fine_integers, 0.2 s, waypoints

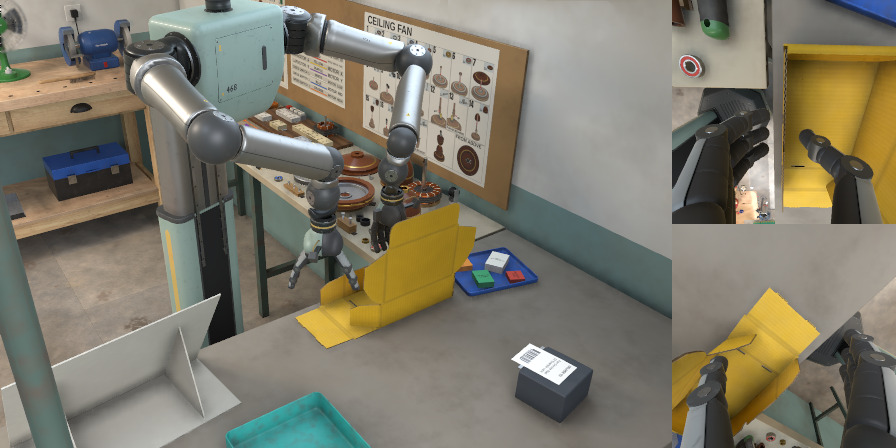R 460 -109 939, 0 -1 -100, -89 -45 0, 126, tips 0 -76 145, 23 74 146, 0 74 146, -23 74 147. L 470 163 901, 0 0 -100, 93 -37 0, 34, tips 0 27 145, 23 -25 147, 0 -25 147, -23 -24 147. Base. Camera 1297 -1147 1834, -53 69 -48, 79 61 0
45986,-10944,93930,26714,-16410,71,12610,0,-7598,14501,2303,7448,14643,0,7431,14628,-2303,7444,14650,47007,16251,90073,26004,17577,-21,3385,0,2688,14473,2303,-2490,14686,0,-2467,14669,-2303,-2439,14654,0,0,0

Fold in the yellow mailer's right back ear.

46190,-11421,93553,26472,-16662,-17,12610,0,-7556,14511,2303,7367,14666,0,7445,14667,-2303,7361,14674,47036,16335,89638,26016,17562,-20,3161,0,2480,14476,2303,-2190,14686,0,-2217,14669,-2303,-2189,14654,3,6,-3
